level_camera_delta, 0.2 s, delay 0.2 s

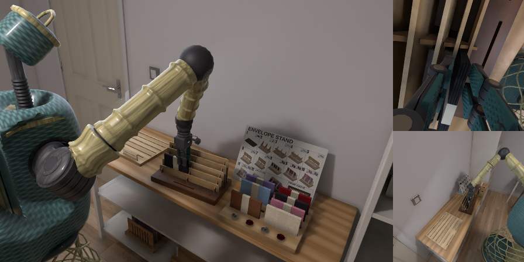R -42 827 1282, 0 100 -1, -49 -1 -87, 23. Base. Camera 1744, 1 45 89, 100 -3 0

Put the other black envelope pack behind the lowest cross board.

R500492500500500500500 B500500500
